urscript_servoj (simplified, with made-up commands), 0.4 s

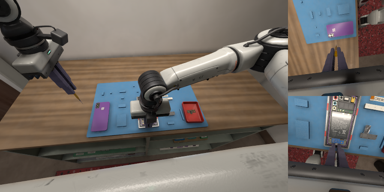R joints 87 24 -103 120 -99 79 -80, 319 -53 38, -1 0 -100, -4 -100 0, 7. L joints 88 50 -73 107 93 -104 -34, 436 228 188, 0 0 -100, -100 4 0, 10. Torso joints 409. Base. Head -8 54. Camera 142 -10 507, 58 -8 -81, -13 -99 0
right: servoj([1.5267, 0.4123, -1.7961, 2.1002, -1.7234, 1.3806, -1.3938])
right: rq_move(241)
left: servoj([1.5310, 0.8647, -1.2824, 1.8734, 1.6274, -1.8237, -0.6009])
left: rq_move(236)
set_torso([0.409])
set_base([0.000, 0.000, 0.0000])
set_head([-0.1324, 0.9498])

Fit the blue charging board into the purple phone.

right: servoj([1.5245, 0.4105, -1.7986, 2.0992, -1.7287, 1.3794, -1.3909])
right: rq_move(211)
left: rq_move(255)
set_base([0.000, 0.000, -0.0001])
set_head([-0.1335, 0.9489])
